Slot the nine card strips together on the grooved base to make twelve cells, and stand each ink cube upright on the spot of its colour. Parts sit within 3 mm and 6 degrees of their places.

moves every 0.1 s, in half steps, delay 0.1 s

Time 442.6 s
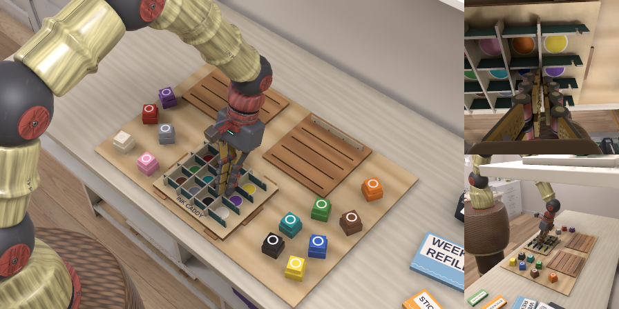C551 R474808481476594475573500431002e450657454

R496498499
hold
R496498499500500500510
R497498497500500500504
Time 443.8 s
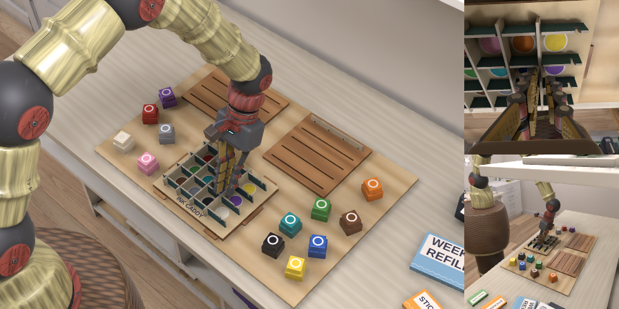C551 R474807481476594475572500431010e450656454

R515430510500488500500
R541450526500468500500
R566482540500450500500
R581504552500442500500
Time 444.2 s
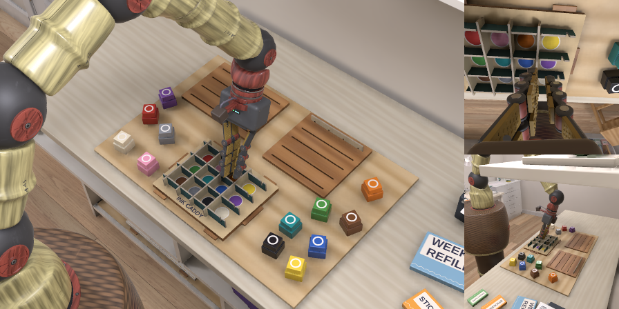C551 R481796485480594472582500443010e448651452

R583506553500442500500
R580506549501442498500
R578504549501440498500
R578504549501440498500
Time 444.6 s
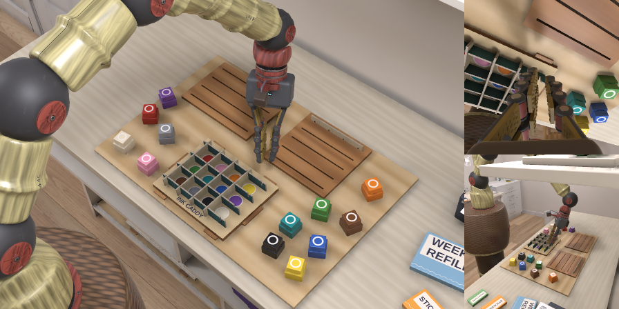C551 R498798496493594466598501482010e452660460

R581504550501440498500
R581506550501440496500
R581506552501440496500
R581506552501440498500
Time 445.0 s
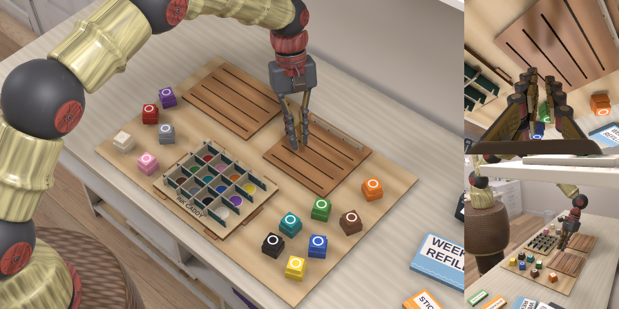C551 R516800507508594466597501525010e456669466

R579506551501440498500
R577508551503442497500
R568508545503448497500
R547514529501464498500
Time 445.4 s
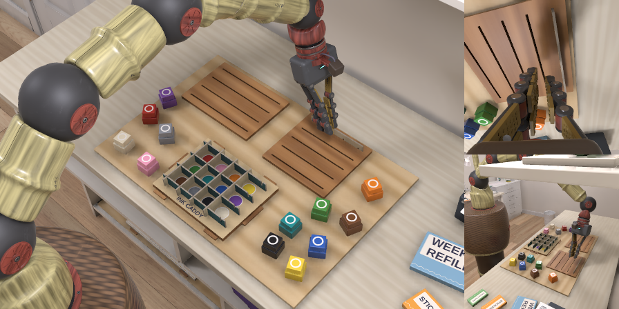C551 R533802518520594473578501563010e460678470

R521516512501482498500
R506512502
R500500500
hold
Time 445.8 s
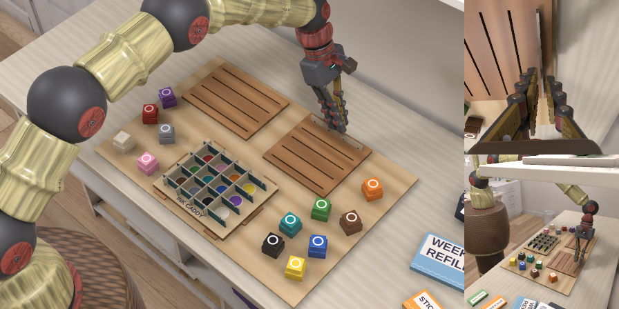C551 R538806521524594475570501572010e462683471

hold
R494512500500498500500
R492528503500496500500
R492530503
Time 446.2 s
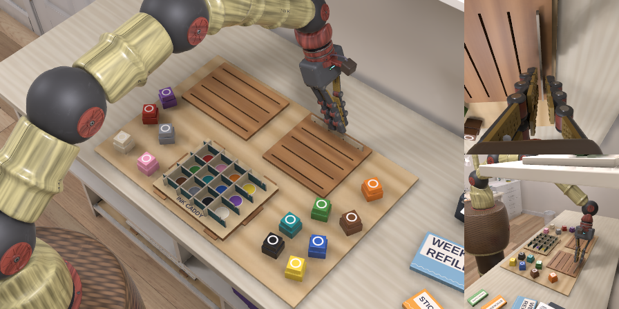C551 R537807522524594476569501572010e462684471

R496516500
R496504499
hold
hold
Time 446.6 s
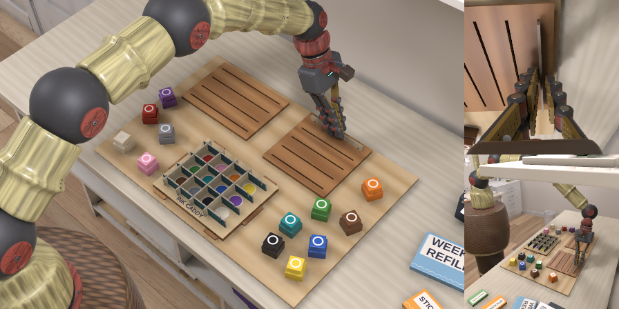C551 R537812522524594476569501573010e462687472

R499494497501500498490
R499496497
hold
R496498499
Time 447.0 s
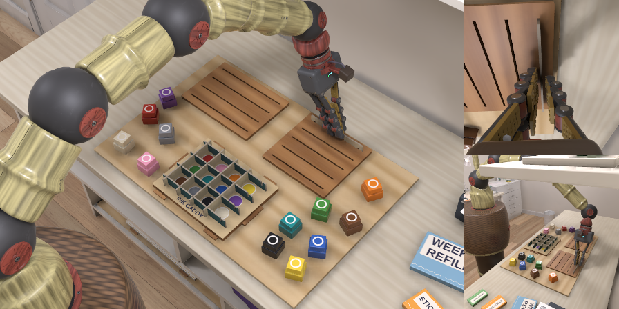C551 R537812522525594476569500573010e462687472

hold
hold
hold
hold
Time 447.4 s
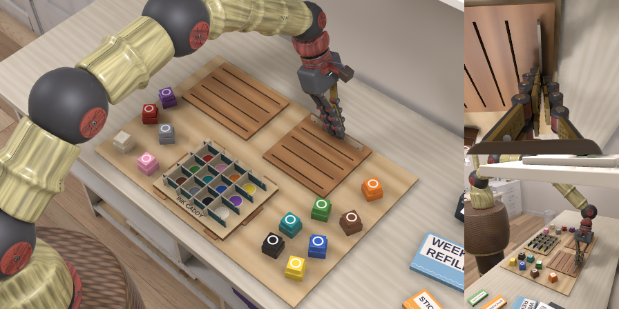C551 R537812522525594476569500573002e462687472

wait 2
R497480497
R495460496500502500500
R481438482502514501500
R460432464500532500500
R441448448500548500500
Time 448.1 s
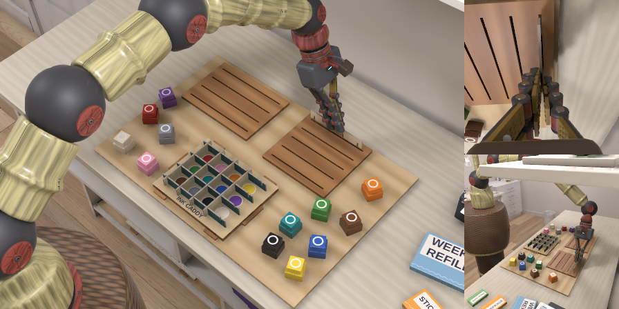C551 R535805521524594476571500570002e461681471

R426474436499558502500
R422494430499564504500
R422498430499566504500
R420500429499566502500
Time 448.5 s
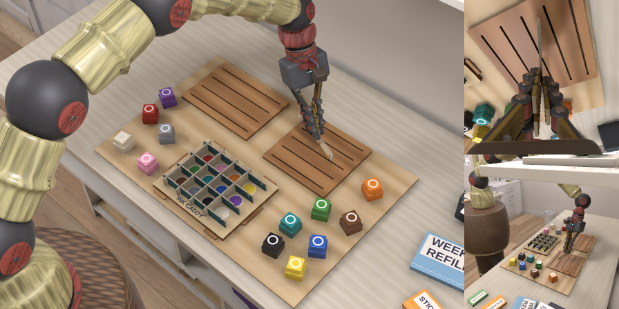C551 R522799509513594469593499538002e457670466

R420498429499566502500
R420498429499566502500
R420498429499566502500
R419500431499566502500
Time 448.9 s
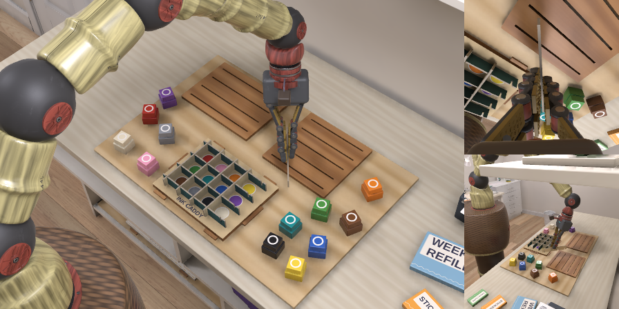C551 R505799494497594467600500492002e455662460

R421498432499566502500
R423500432499564502500
R428502436499558502500
R447506454499542502500
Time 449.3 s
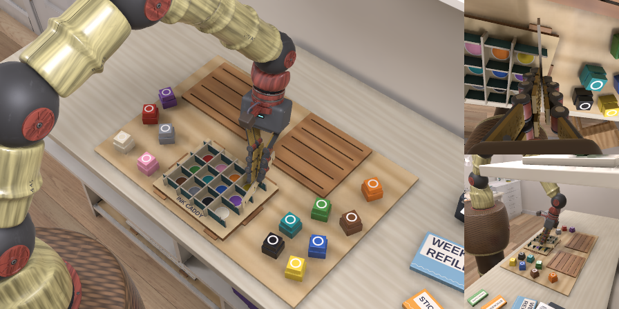C551 R489799480482594471585500448002e452654451

R469510475499524502500
R486508491499510502500
R495504496
hold
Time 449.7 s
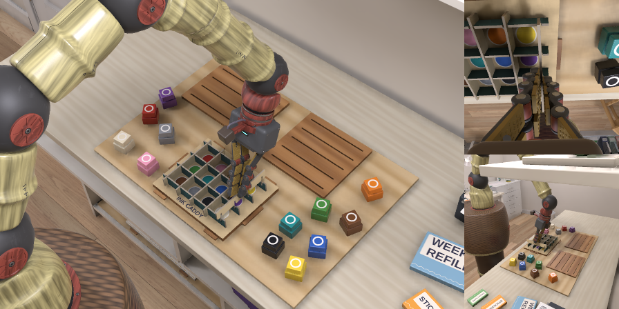C551 R482801474476594475572500431002e452652448

R499498497
hold
hold
hold
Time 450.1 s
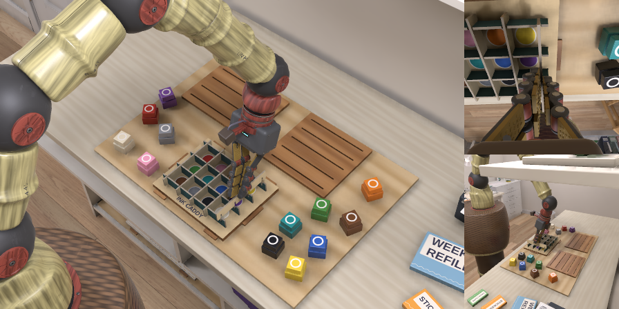C551 R482802474476594475572501431002e452652448

R498500499498502499500
R498504499
R498508499
R498508499
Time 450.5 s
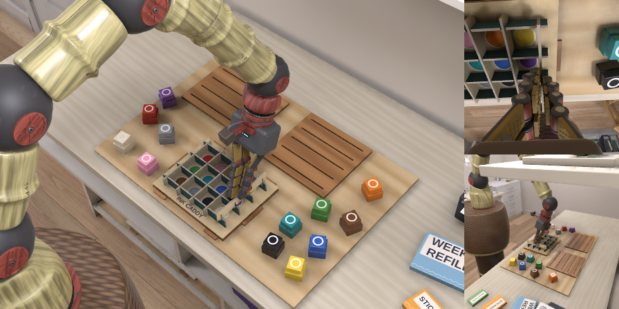C551 R482803474476594475572500430002e453653448

R499508497
R499508497
R497508497
R496508499
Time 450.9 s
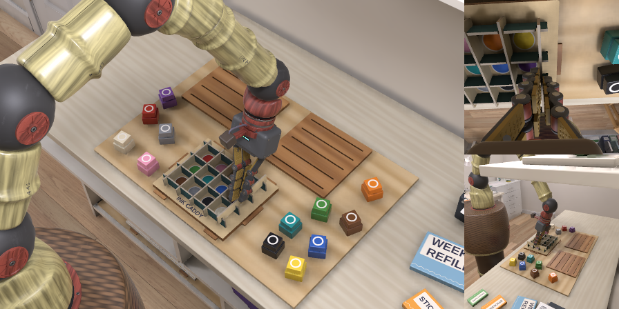C551 R482805474476594475572500430002e454655449

R498508499
R498508499
R498508499
R498506499
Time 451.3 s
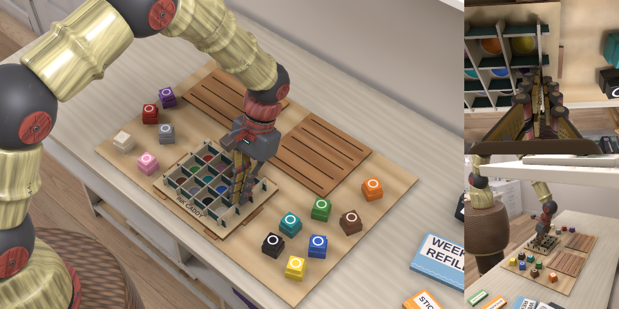C551 R482808474476594475572500430002e454657450

R497502497
R497500497
hold
hold
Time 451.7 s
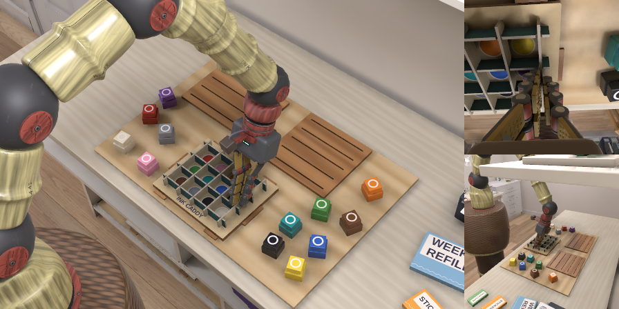C551 R482809474476594475572500430002e455657450

hold
R498498499500500500510
R498498499500500500504
hold
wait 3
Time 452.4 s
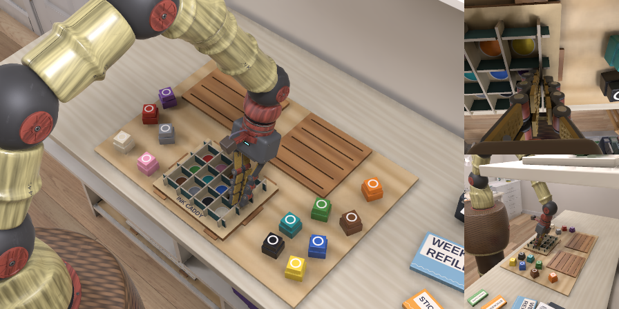C551 R482809474476594475572500430008e455657450

R497494497
R497482497
R498466499
R501440498501500498500
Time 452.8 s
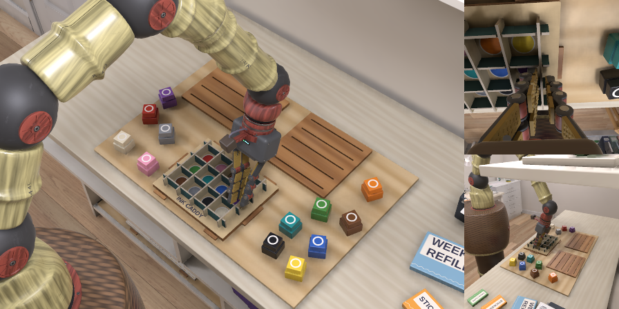C551 R482807474476594475572500430010e455657450

R510422495501502496532
R546442485507510494500
R582478476510518491500
R601502470511522489500
